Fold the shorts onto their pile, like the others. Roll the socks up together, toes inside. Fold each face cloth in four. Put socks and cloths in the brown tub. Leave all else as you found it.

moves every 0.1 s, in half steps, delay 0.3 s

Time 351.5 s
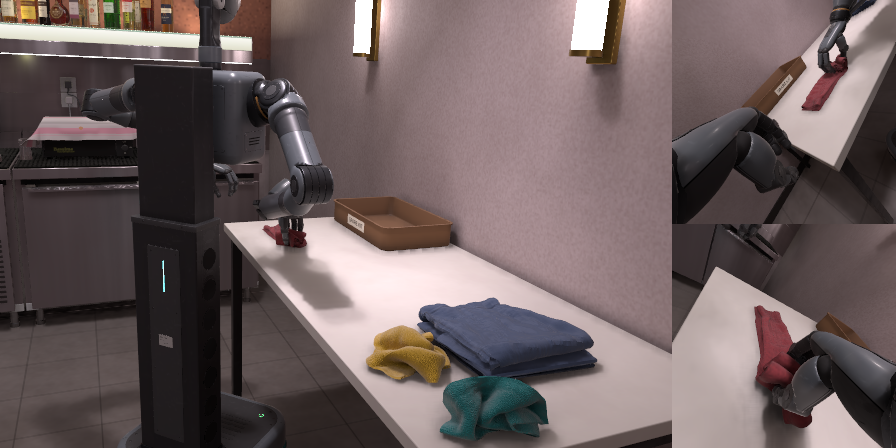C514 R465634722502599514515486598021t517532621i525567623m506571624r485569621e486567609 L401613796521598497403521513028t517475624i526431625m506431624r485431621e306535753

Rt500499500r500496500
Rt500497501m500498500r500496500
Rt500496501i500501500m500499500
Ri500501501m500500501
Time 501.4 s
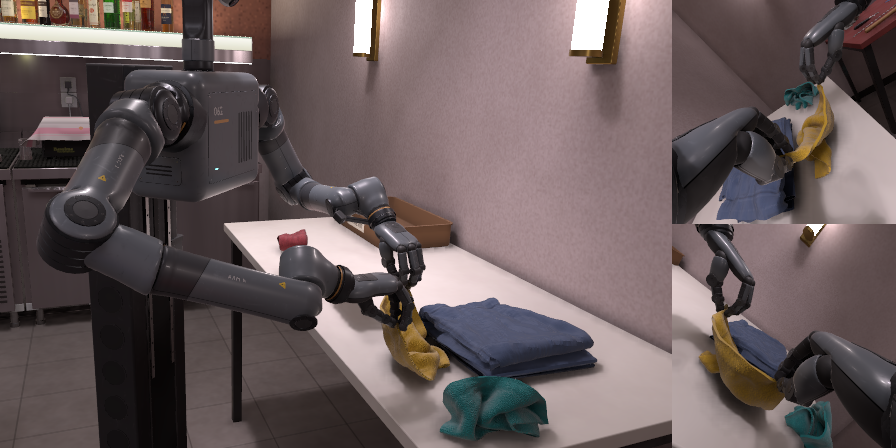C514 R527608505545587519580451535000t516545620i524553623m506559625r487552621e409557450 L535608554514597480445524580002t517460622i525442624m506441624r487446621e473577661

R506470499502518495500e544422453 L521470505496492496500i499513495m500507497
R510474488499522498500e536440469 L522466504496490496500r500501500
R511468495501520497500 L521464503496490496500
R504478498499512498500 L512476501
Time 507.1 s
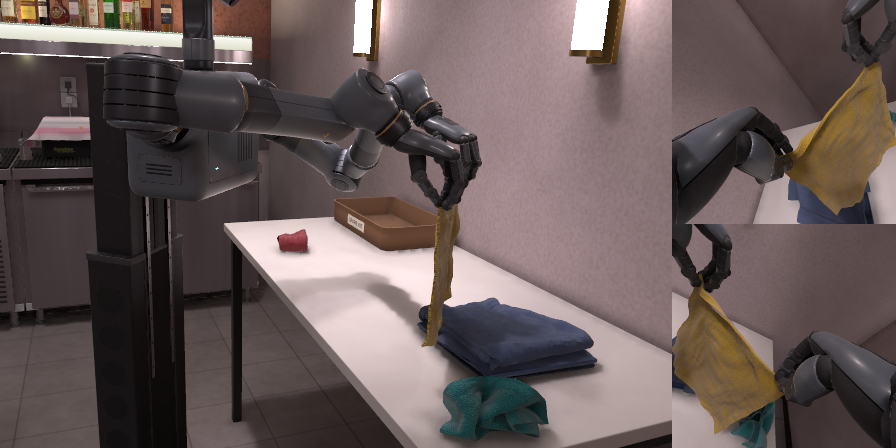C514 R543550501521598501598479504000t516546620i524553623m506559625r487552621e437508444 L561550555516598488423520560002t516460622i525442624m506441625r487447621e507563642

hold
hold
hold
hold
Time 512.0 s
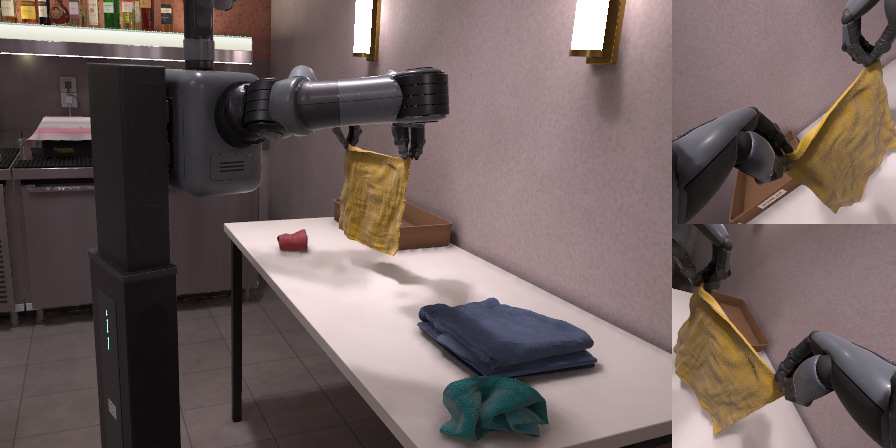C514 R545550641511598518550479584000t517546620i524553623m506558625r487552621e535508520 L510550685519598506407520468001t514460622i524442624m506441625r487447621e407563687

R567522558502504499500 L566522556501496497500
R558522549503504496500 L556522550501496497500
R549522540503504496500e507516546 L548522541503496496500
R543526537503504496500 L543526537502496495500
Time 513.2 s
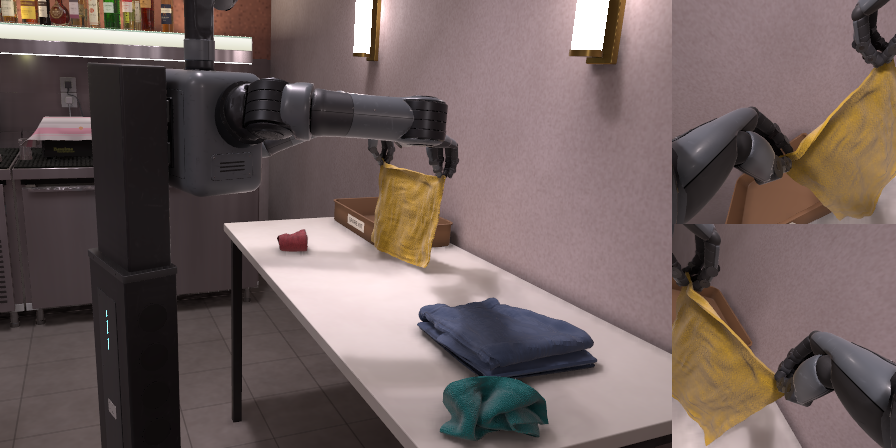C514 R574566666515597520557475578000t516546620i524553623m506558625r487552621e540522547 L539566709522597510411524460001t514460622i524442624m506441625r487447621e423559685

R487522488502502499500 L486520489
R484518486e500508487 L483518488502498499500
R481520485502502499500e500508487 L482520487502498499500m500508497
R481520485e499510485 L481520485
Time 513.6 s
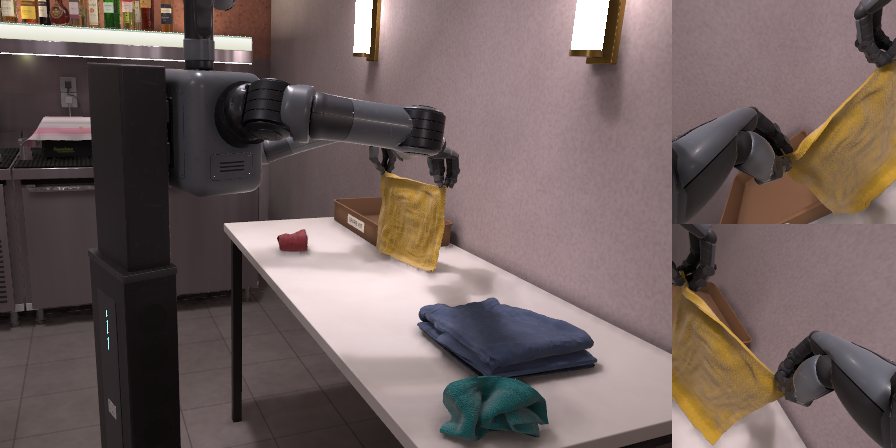C514 R574573666516597521559474577000t516546620i524553623m506558625r487552621e539526548 L539573710524596511413526459001t514459622i524442624m506441625r487447621e422562683

R480524483e498512483 L478524484
R477524480 L478524482500498500500t505482493
R473524478500502500500 L474526479
R470524477 L470526475
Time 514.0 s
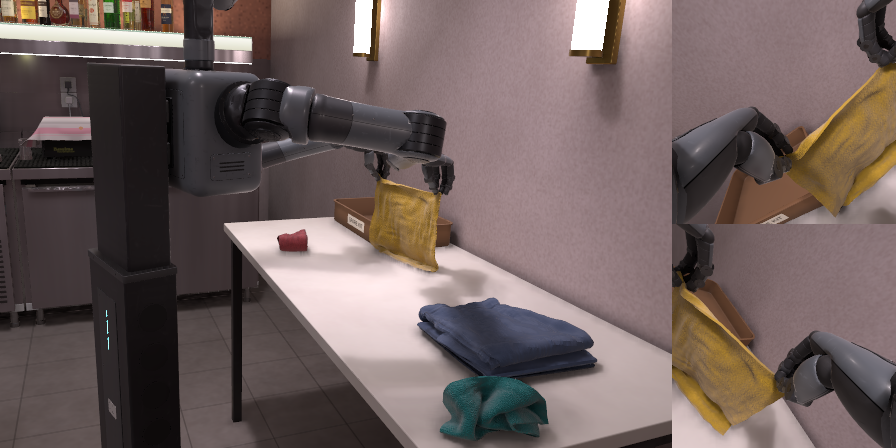C514 R571577663517596522559473576000t516546620i524553623m506558625r487552621e539529544 L536577707525596512413528458001t514460622i524442624m506441625r487447621e417566681

R468526476 L467524474t505481492
R469526473 L467526474500498500500
R469526473500502500500 L470526475
R470526475 L470526475
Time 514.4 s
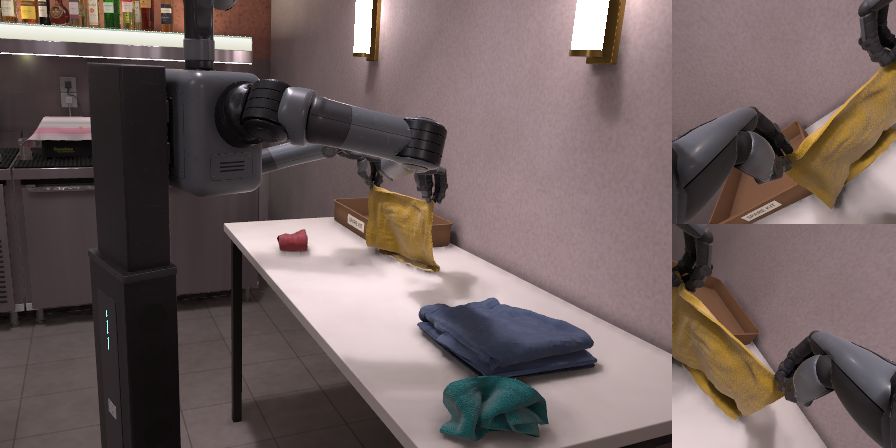C514 R566582659517596522560473575000t516546620i524553623m506558625r487552621e538532540 L531582703525596513414528457001t514460622i524442624m506441625r487447621e411571679

R470524475498502501500 L470524475499498503500
R470524475e496504484 L469524478
R468524476498500501500 L470524477
R470526475 L470526475499500503500
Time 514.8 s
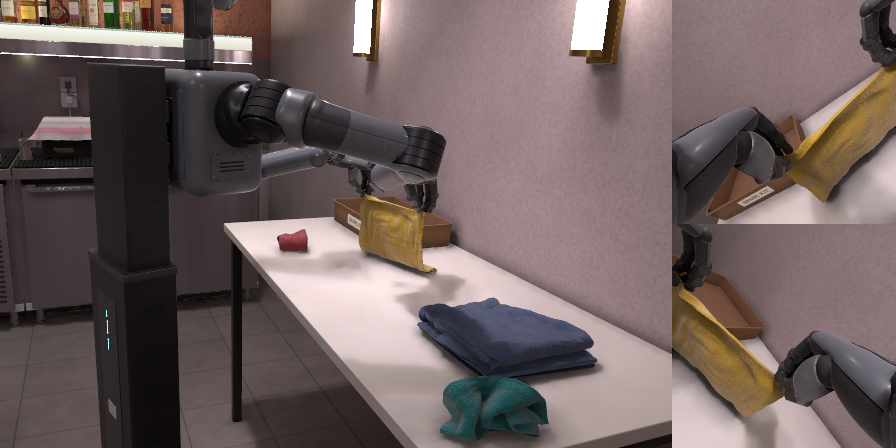C514 R558588653517596522561472575000t516546620i524553623m506558625r487552621e537536534 L523588697525596513414528457001t514459622i524442624m506441625r487447621e404576676

R471526474496502502500 L470526475e469508491
R470524477 L470524475499498503500
R470522477 L470522477
R470522477499500503500 L471522479496500502500
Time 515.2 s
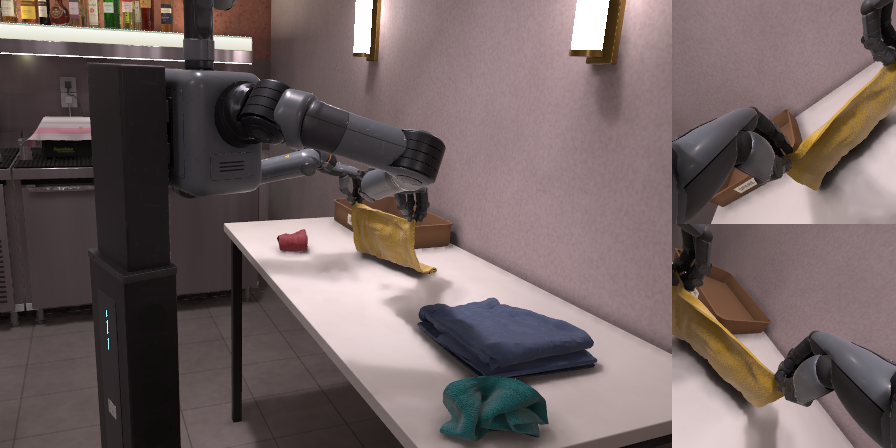C514 R552594648517596521561473575000t516546620i524553623m506558625r487552621e536537530 L516594691523596513414526456001t514459622i524442624m506441625r487447621e397579673

R471520479497502504500 L473522478497500504500
R473520478496502502500 L473520478
R474520479496500502500 L474518479497498504500
R476520479496500504500e497500490 L474518479498498505500
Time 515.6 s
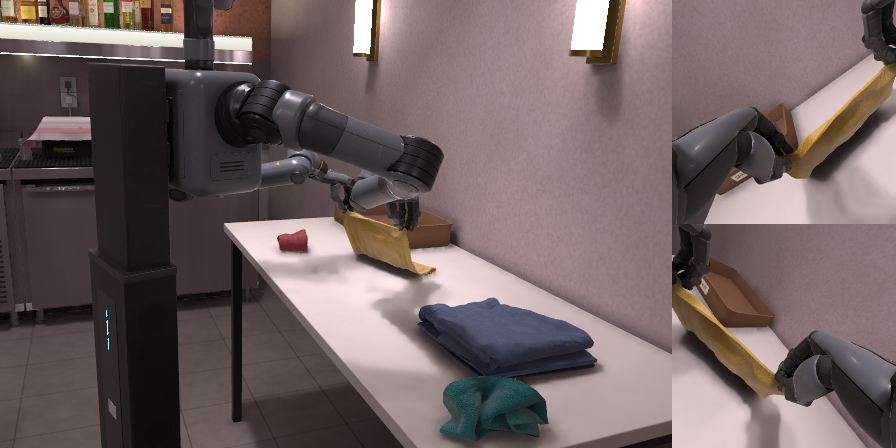C514 R545599643516597519562475574000t516546620i524553623m506558625r487552621e535540527 L510599686522597511414525455001t514459622i524442624m506441625r487447621e391581670

R477516480e498498492 L474518479498498505500
R477516480496502502500 L475518481
R477516480496502502500 L477516480497500504500
R475516481497502504500 L478516482498500505500
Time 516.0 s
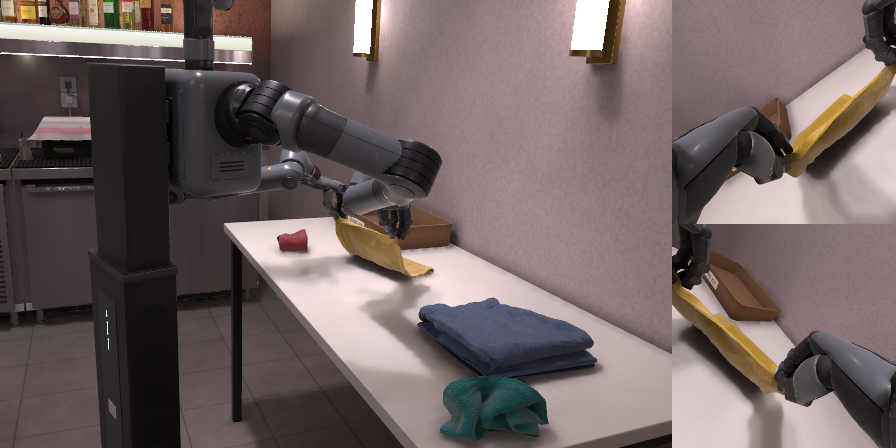C514 R540603639514598517563478575000t516546620i524553623m506558625r487552621e534541524 L505603682520597510414522454001t514460622i524442624m506441625r487447621e386582667

R478514484497502504500 L480514483498498505500
R487508488496500502500 L488508490
R496502496
L498500501
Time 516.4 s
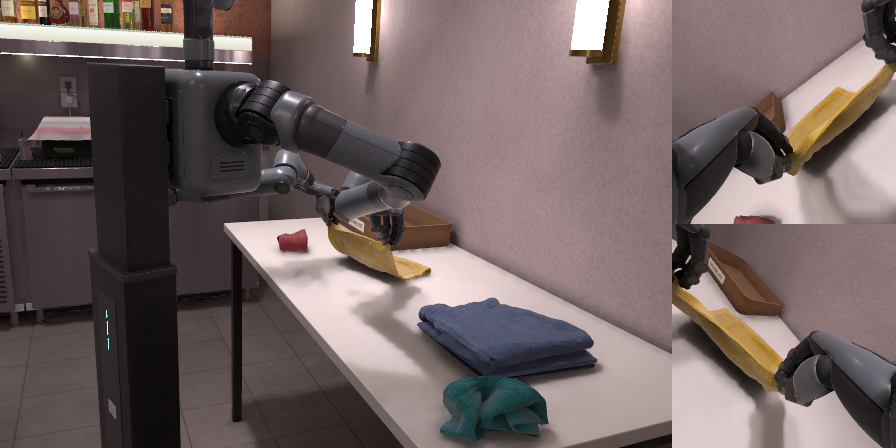C514 R534607634512598514564481574000t516546620i524553623m506558625r487552621e533543522 L499607677516598509414519453001t514460622i524442624m506441625r487447621e382583664

hold
L500500500
hold
hold
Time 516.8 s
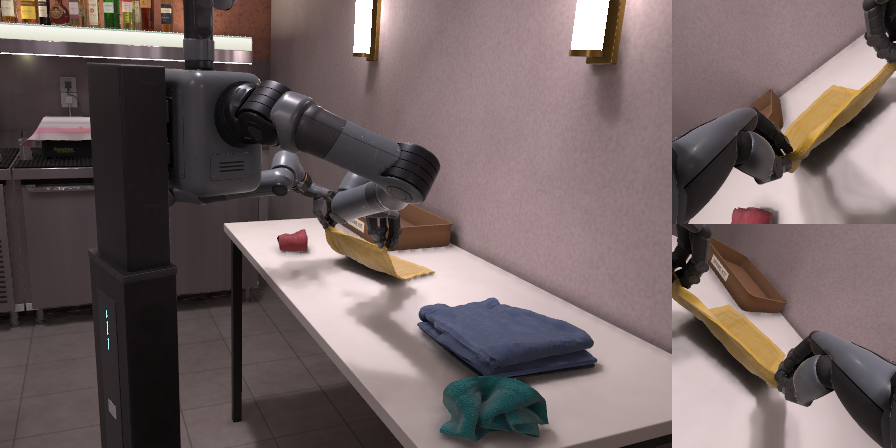C514 R533608632511599513565483574000t516546620i524553623m506558625r487552621e532543522 L497608676515599509414517452001t514460622i524442624m506441625r487447621e380583663

hold
R486502489502500499500 L486500489501500497500
R470502477504500498500 L470502477
R465502471504500496500 L463502471503500496500
R465502471e492502479 L463502471503502496500
R464504473504500498500e492502479 L464504473503502496500
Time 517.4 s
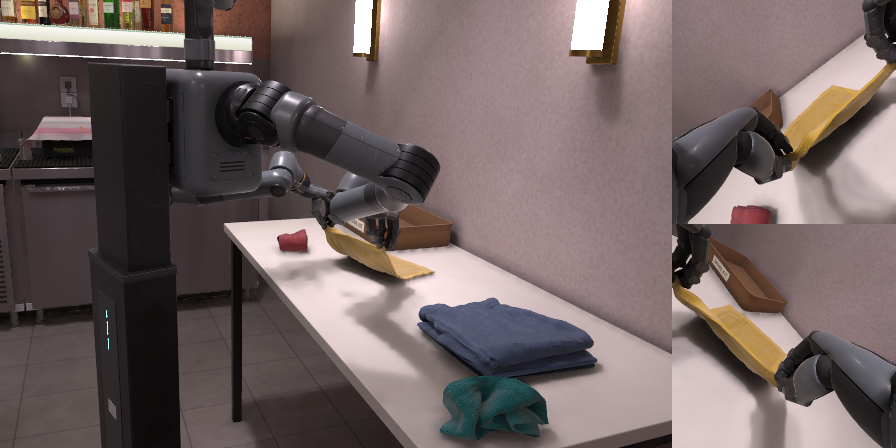C514 R531608631512598514564482574000t516546620i524553623m506558625r487552621e532543521 L496608674516598509414518452001t514460622i524442624m506441625r487447621e379583663

R467504474504500498500e488506477 L465506475502500495500
R466504472503500496500e487508479 L466504472
R465504471503500496500e488506481 L463504471503500496500
R466504472504500498500e488506481 L464504473503500496500
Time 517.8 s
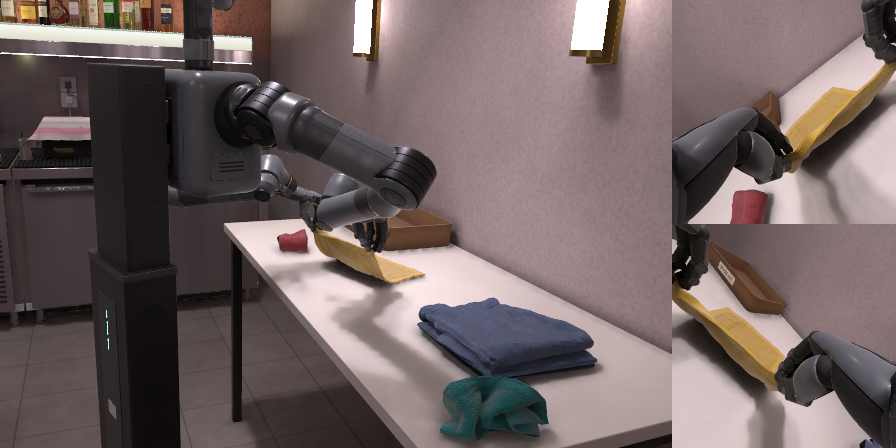C514 R523609625514598517564478574000t516546620i524553623m506558625r487552621e530544516 L488609668519598511414522453001t514460622i524442624m506441625r487447621e370583658

R468504476504500498500e488506481 L467504474503500496500e461486481
R481502485 L481502485
hold
hold
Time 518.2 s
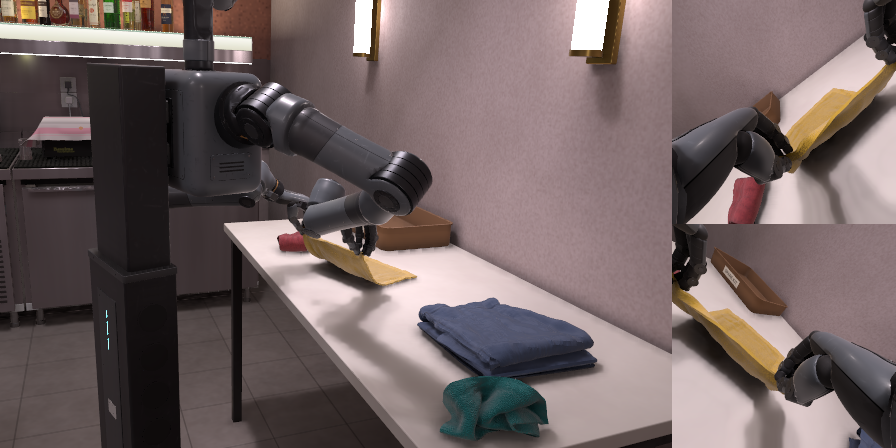C514 R516610619516597519563475573000t516546620i524553623m506558625r487552621e527546512 L480609662522597512415525453001t514459622i524442624m506441625r487447621e361581652

hold
hold
hold
hold
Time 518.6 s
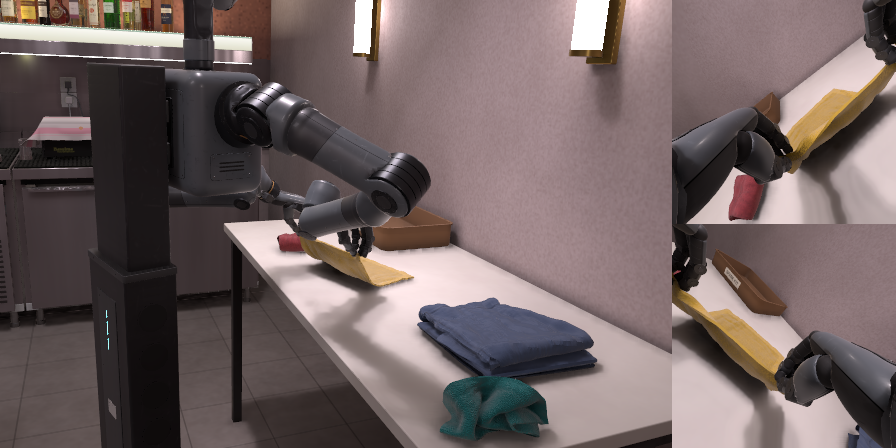C514 R514610618516597520563474573000t516546620i524553623m506558625r487552621e526546510 L479610661523597512415526453001t514459622i524442624m506441625r487447621e358580651

hold
L500500500
R511496508496500502500 L509496509497500504500
R527488522490500507500 L523488524493498513500
R538486535484498513500 L538484535489498519500
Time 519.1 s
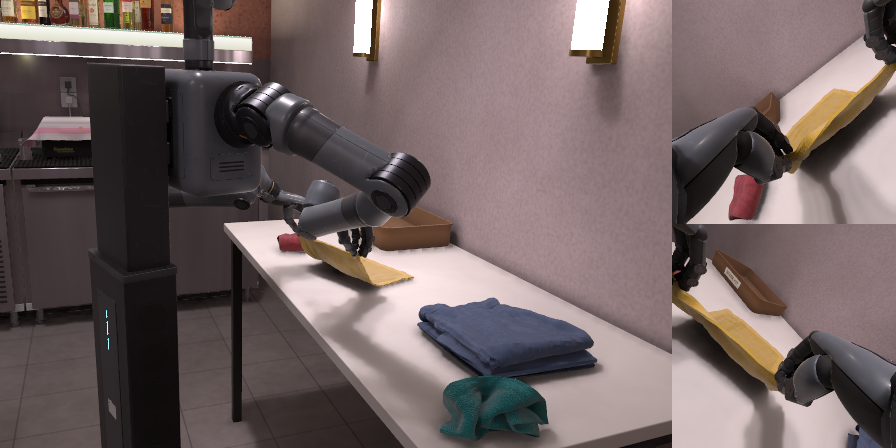C514 R514610618516597520563474573000t516546620i524553623m506558625r487552621e526546510 L479610661523597512415526453001t514459622i524442624m506441625r487447621e358580651

R543486541483498515500 L541486537488498520500
R543488541483498515500 L541488537488498520500
R542490539482498513500e526474547 L540488536489498519500
R541492537484498513500e523474551 L539492534489498519500
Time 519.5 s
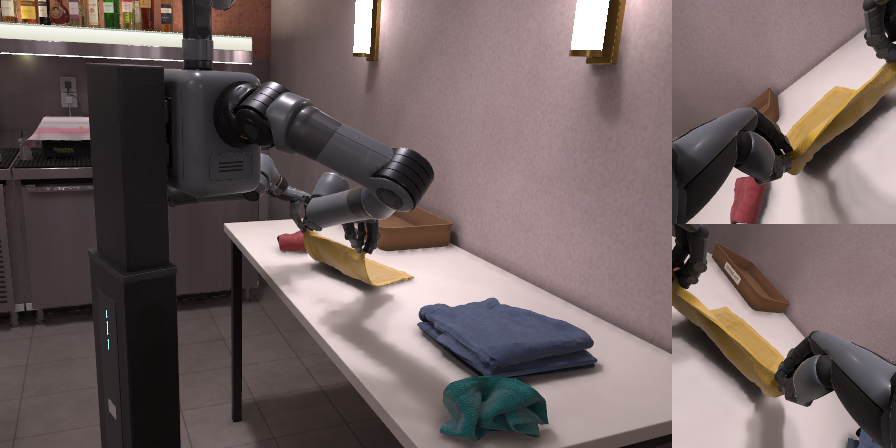C514 R519608622512598513564483575000t516546620i524553623m506558625r487552621e529544514 L483608665515599508414517452001t514460622i524442624m506441625r487447621e366582657

R544496538484500513500 L540496536489498519500i499512496
R544502538482500513500 L541500537489498519500
R544506538483500515500 L541506537491498518500
R543510537485498514500 L540512536490500516500r500501500
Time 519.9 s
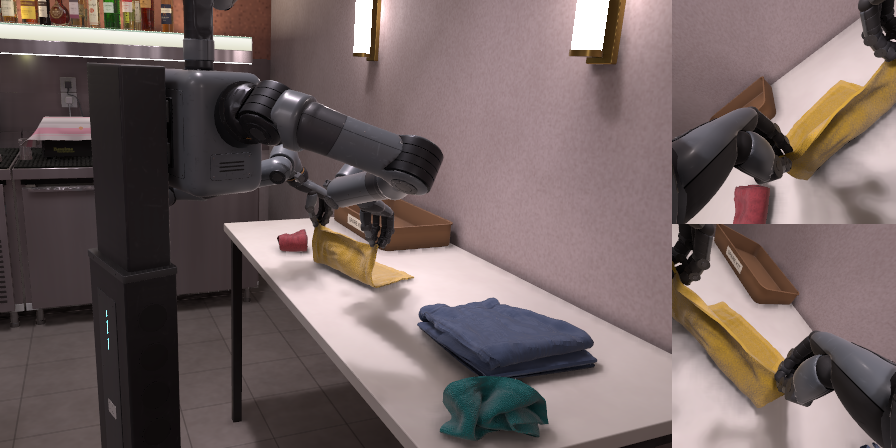C514 R528606630501600500564499577000t516545620i524553623m506558625r487552621e534539525 L491606673500600500413500450001t514460622i524443624m506441625r487447621e383583665

R540514536486498512500 L538516535488500517500
R538520535486500512500 L535520534490498516500i499512496
R537526533486500512500 L534526532490498516500
R533530530486498512500 L530530528490498516500m500508497
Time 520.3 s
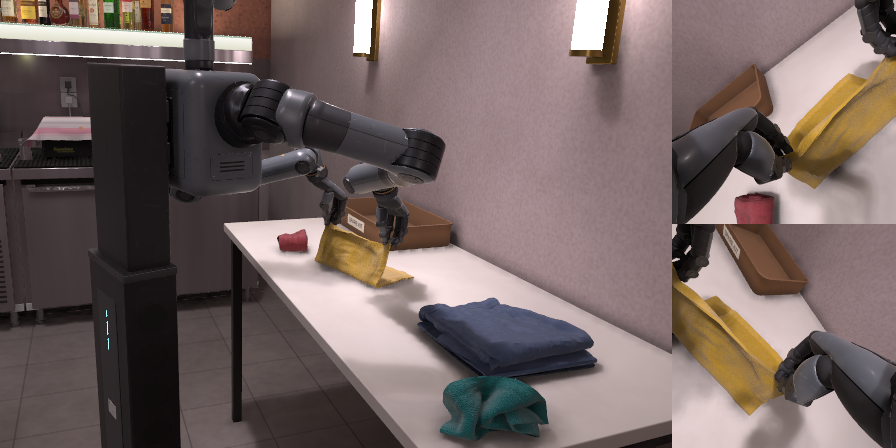C514 R537607638490599488562516576000t516545620i524553623m506558625r487552621e537537536 L500607680486599492415484450001t514460622i524443624m506441625r487447621e398580671

R531532527485498510500e495502561 L528532524492498515500i499512495
R528534524487500509500 L524534521492500515500t505479491
R524534521488500508500 L522534521493500513500
R520536517490500507500 L518536518494498510500
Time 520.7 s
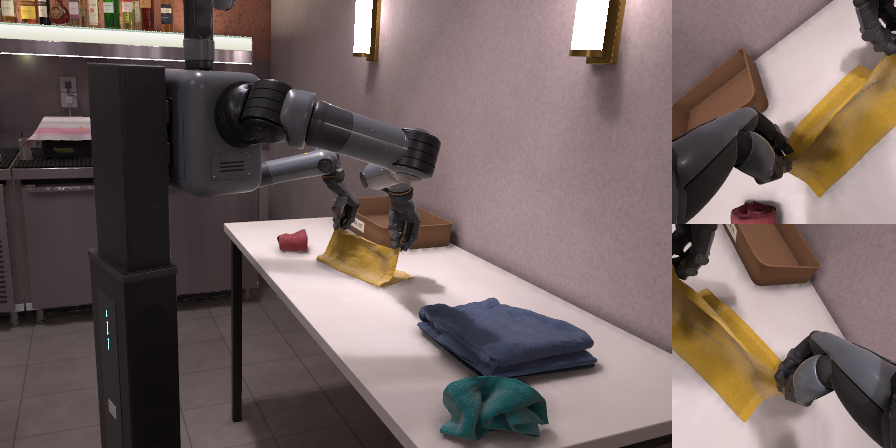C514 R544613645481595477559530574000t516545620i524553623m506558625r487552621e537538549 L507613687474595483419469451002t514461622i524444624m506442625r487448621e411576673

R517534516490498507500 L514536515494498510500
R513532513492498506500 L510534511496500509500
R510530511493500504500t503514494 L509532509496500506500
R508530507495500503500 L505532506498500505500
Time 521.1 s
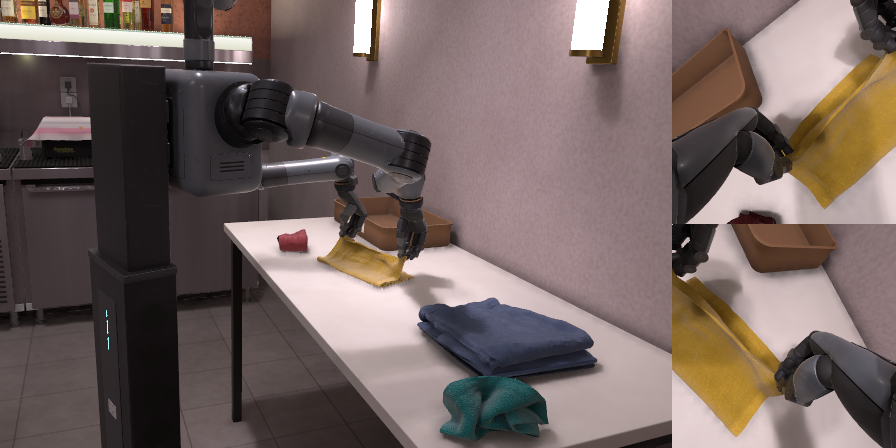C514 R549620650474591467557542571000t516545620i524553623m506558625r487552621e534540561 L512620691464591477423458453001t514461623i524445624m506442625r487448621e421573673

R507528505495500503500 L504528504498500505500
R504522503 L504522503497500504500
hold
R502502499500500500500
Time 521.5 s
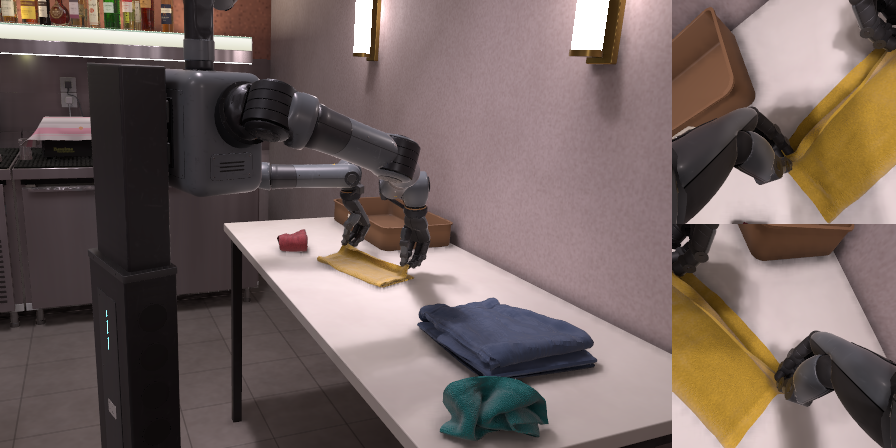C514 R551626652471588462554548569000t516545620i524553623m506558625r487552621e530544570 L514626693460588474425452454001t514461623i524445624m506442625r487448621e428570672

hold
hold
R506502504 L505502506
R511506508 L510506511t506479492
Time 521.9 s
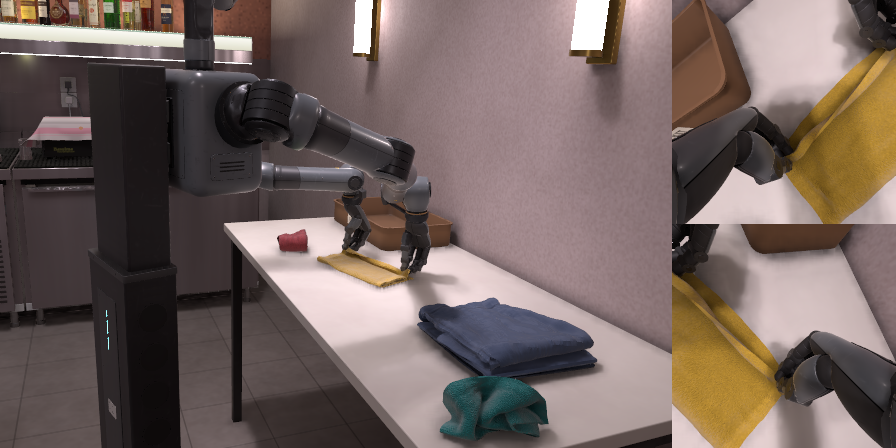C514 R552630653470587461554550568000t516545621i524553623m506558625r487552621e528545573 L514630694458587473426450455001t514461623i524445624m506442625r487448621e430569671

R509506509502500499500t502508497i500494498m500494498r500501500 L509506509502500499500t505484494i499508497m500506497r500499500
R507502505504500498500t501497501i500502500m500499499r500505500 L505502506503498496500t504496499i500501500m500501499r500495500
R505500502504500496500t500489503i501506502m500501500r499508500 L504498503504500496500t503504501i500496501m500498500r499492500
R503500501504500496500t500488503i501507502m500502500 L503498501504500496500t503505501i500496501
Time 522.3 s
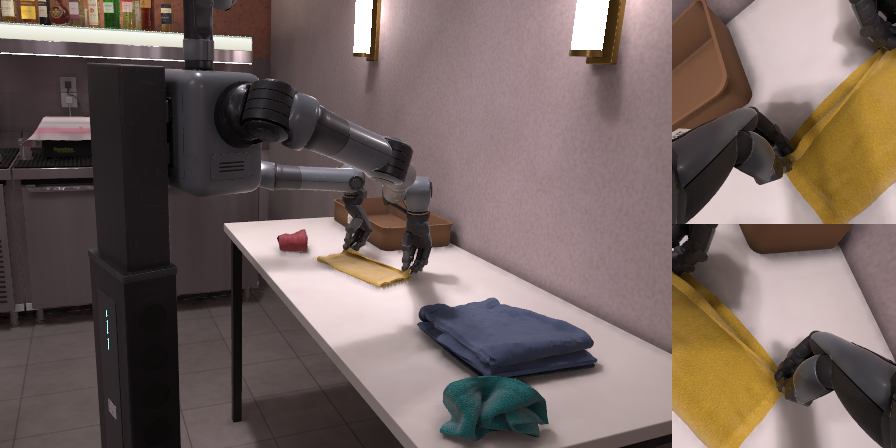C514 R553630654469587461553550568000t516545621i524553623m506558625r487552621e527545575 L515631695458587473426450454002t514461623i524445624m506442625r487448621e431568671

Rt500485503i501510502m500504500r499507500 L503500501503500496500t502508501i501494500m500495500r499493500
R501500502504500498500t500494501i500504500m500502500r500503500 L501502502503500496500t501504500i500497500m500498500r500497500
R504500503504500496500t500495500i500505500m500505500r500505500 L501502502502500495500t500506500i501495500m500495500r500495500
R503500501504500496500t500500499i500501500m500501500r500501500 L503500501502500495500t500501500i500498500m500499500r500498500
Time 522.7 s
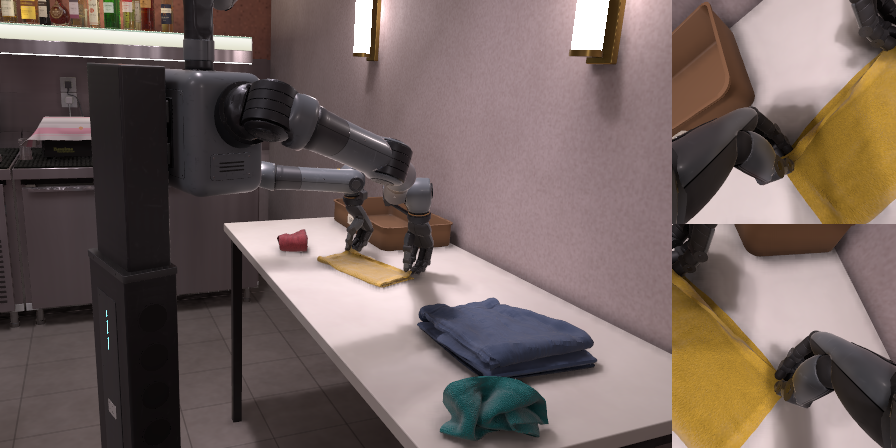C514 R555631654471588463554547570005t517537623i524558624m506559625r486559621e528546574 L517631696460588476425453453007t516464623i525441625m506441625r486442621e431569671

R501498502505500497500t500495500i500505500m500505500r500505500 L504498503504500496500t500505500i500495500m500495500r499494500
R504500503505500497500t500499500i500501500m500501500r500502500 L504500503504500496500t500502500i500498500m500498500r500498500
R506500504508500494500t500496500i500504500m500504500r500504500 L504500504504500491500t500504500i500496500m500496500r500496500
R507500505511500490500 L508500507507500487500
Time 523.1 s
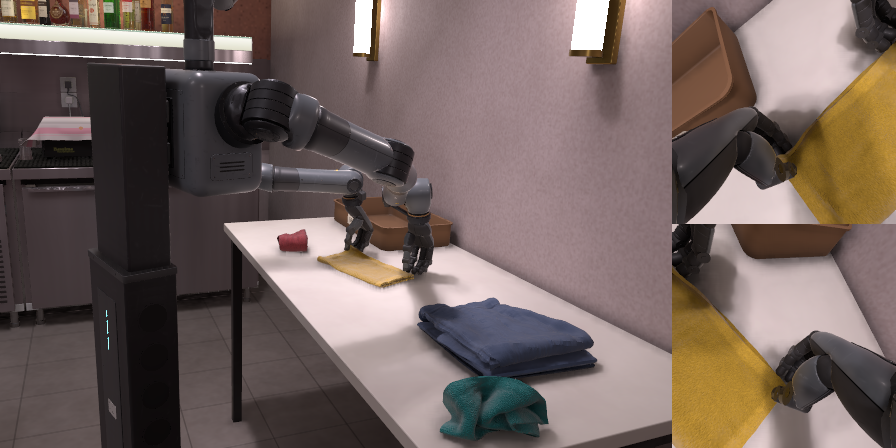C514 R555631655474590466556543571017t517530624i525564625m506564625r486564621e528546572 L517631696463590477424457452018t517470624i525436625m506436625r486436621e429570671

R511500508512500489500r500502500 L509500509509500487500
R512500510515500490500e508496485 L513498512510500484500
R514500511516500487500e507498483 L513500513510500484500
R515498512516500487500 L515500512510500484500
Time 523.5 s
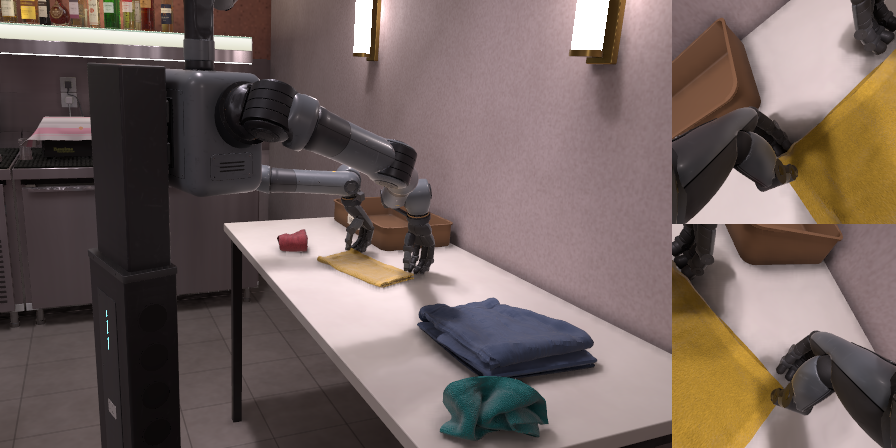C514 R556631656477593470557538573023t517527624i525566625m506566625r486567621e529546570 L518631697468593480422462451023t517473624i525433625m506433625r486433621e427571671

R516498510513500491500 L514498511511500486500
R513494509512500492500 L511494508509500487500
R508484507508500494500 L508482507504500491500
R507470505506500495500 L508468507504500494500e493494513
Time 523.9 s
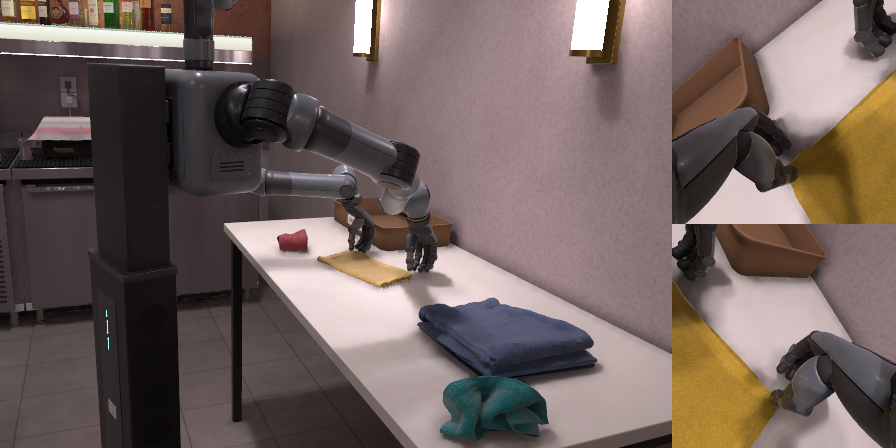C514 R560631659486597482560523577026t516526623i525568625m506568625r486568621e531547566 L522631700480597488418477448026t517474624i525432625m506432625r486432621e424573671

R504456503506500495500 L504458504504500494500
R496450497506500495500 L496450497505500493500
R491440491506500495500 L489440492505500493500
R487436487506500495500 L486436489504500491500
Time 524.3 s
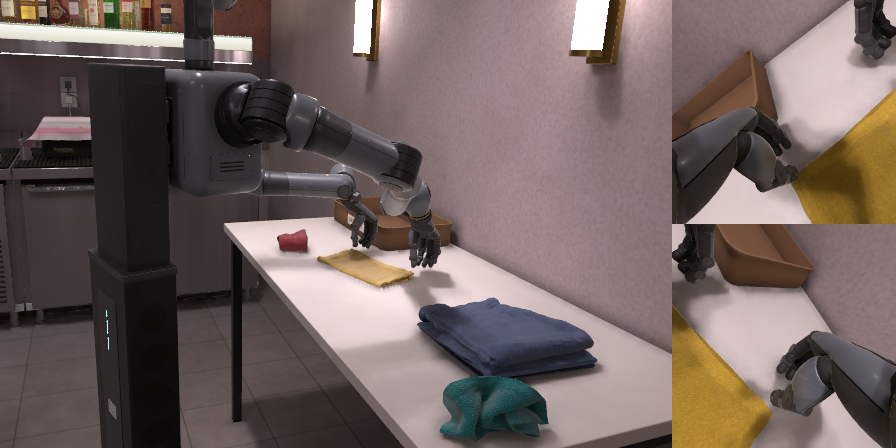C514 R562628661491599489561514578026t516526623i525568625m506568625r486568621e532546564 L524627702487599492416485447026t517474624i525432625m506432625r486432621e422573672

R489458492505500497500 L489458492
R496486497 L496484496
hold
R503502501
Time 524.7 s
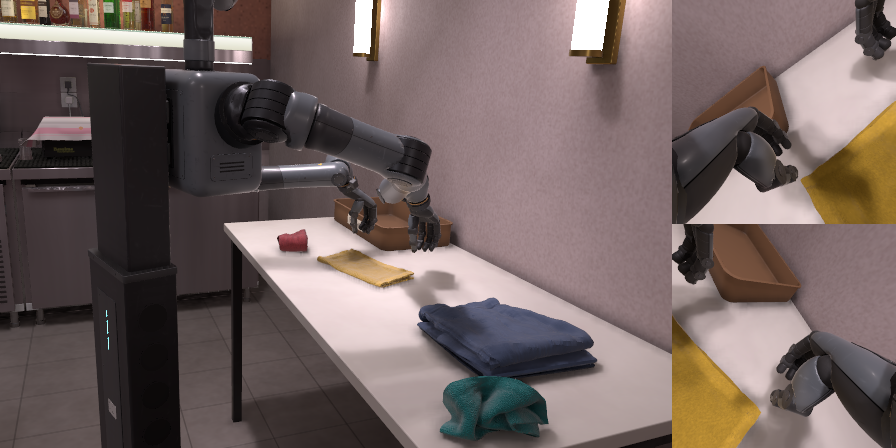C514 R561615660496600494561508579026t516526623i525568625m506568625r486568621e535542556 L523615701494600496416492447026t517474624i525432625m506432625r486432621e417574674

hold
hold
hold
R497498499
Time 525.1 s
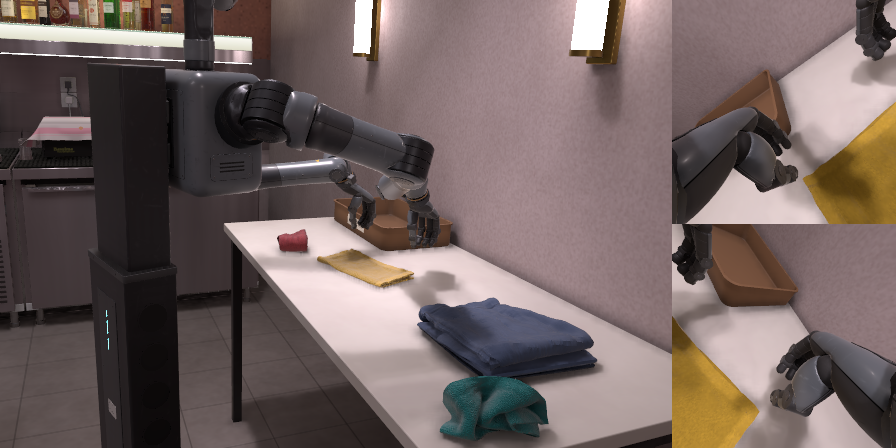C514 R561613659496600495561507579026t516526623i525568625m506568625r486568621e535541555 L523613701494600496416493447026t517474624i525432625m506432625r486432621e416574675

hold
R500500500
L500500500
hold
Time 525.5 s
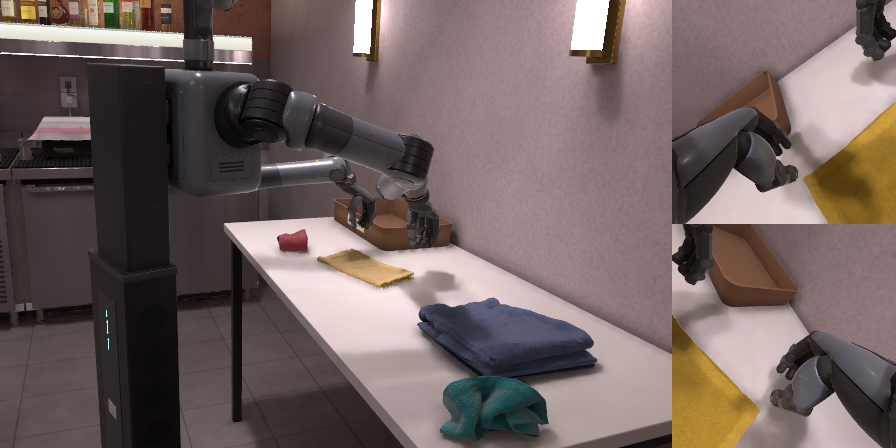C514 R560613659496600495561507579026t516526623i525568625m506568625r486568621e535541555 L522613700494600496415493447026t517474624i525432625m506432625r486432621e416574674

R497500495502492499500t500499500i500501500m500501500r500501500 L491494504502500499500
R491502487504480498500e506486477 L474486511502502499500
R488502481505470497500t500498500m500502500r500502500e507486470 L461480515501502497500
R487500479506468499500m500501500r500501500e506488468 L457478517503502496500
